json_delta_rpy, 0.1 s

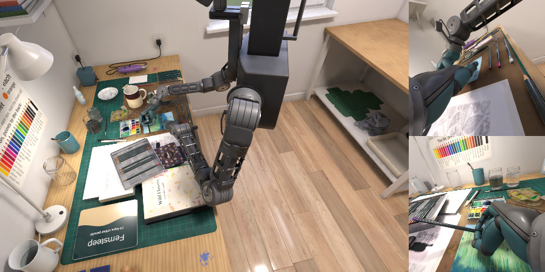R 575 2 760, -24 67 -70, 94 33 -1, 0, tips 16 36 106, 19 52 108, 6 45 63, -10 43 56. L 424 -3 727, 18 -17 -97, -71 66 -25, 21, tips 55 -104 75, 24 -133 108, 5 -146 110, -15 -135 108. Base. Camera 23 804 1678, 18 -64 -75, -98 -22 -5

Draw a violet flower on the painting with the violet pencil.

{"right": {"position": {"x": -1.0, "y": -2.4, "z": 0.3}}, "left": {"grip": 0.06}}
